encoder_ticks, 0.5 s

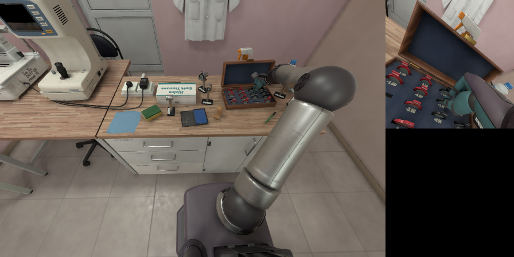R joints 39 42 15 75 18 27 -39, 667 -257 61, 9 1 -100, 99 -8 9, 0, tips 15 39 125, 17 52 126, 7 44 73, -10 40 65, -21 39 59. Torso joints 481. Base. Head -3 54. Camera 15 149 607, 58 -3 -81, -5 -100 0
2487,2521,2219,2904,2252,2358,1605,0,15,39,125,17,52,126,7,44,73,-10,40,65,-21,39,59,481,0,0,2048,2014,2667

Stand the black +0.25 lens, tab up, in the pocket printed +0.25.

2489,2466,2209,2899,2247,2414,1625,0,16,48,122,17,47,124,7,44,68,-10,40,61,-21,40,54,481,0,0,2048,2014,2667
